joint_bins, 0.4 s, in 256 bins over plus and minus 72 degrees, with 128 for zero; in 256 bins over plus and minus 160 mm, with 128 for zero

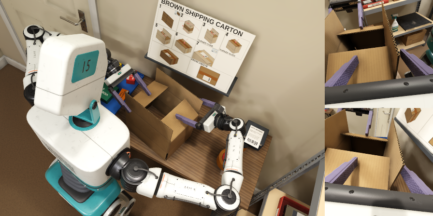R joints 84 68 -87 93 -30 65 -80, 475 -186 270, 5 90 -44, 100 -5 0, 120. L joints 95 58 -97 126 -52 36 -46, 354 3 269, -4 -85 -52, -100 5 0, 120. Torso joints 385. Base. Camera -166 -428 1293, 46 27 -84, 62 -78 9

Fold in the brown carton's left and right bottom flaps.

133 123 123 132 104 127 144 239 138 117 115 127 109 130 149 239 129 128 128 128
